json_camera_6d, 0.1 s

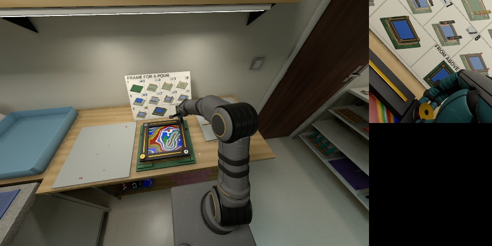R -25 -25 792, -2 68 74, -18 -73 66, 16, tips 11 23 104, 22 51 105, 6 52 105. Base. Head -9 49. Camera 653, 0 -66 -75
{"arm": {"position": [-0.025, -0.025, 0.792], "rotation": [-0.984, 0.118, -0.131, -0.175, -0.728, 0.662], "gripper": 0.016, "thumb": [0.011, 0.023, 0.104], "index": [0.022, 0.051, 0.105], "middle": [0.006, 0.052, 0.105]}, "base": [0.000, 0.000, 0.000], "head": [-0.150, 0.850]}

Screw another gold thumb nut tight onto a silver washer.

{"arm": {"position": [-0.023, -0.026, 0.791], "rotation": [-0.936, -0.276, 0.220, 0.353, -0.701, 0.620], "gripper": 0.001, "thumb": [0.018, 0.043, 0.097], "index": [0.018, 0.037, 0.100], "middle": [0.005, 0.043, 0.102]}, "base": [0.000, 0.000, 0.000], "head": [-0.149, 0.848]}
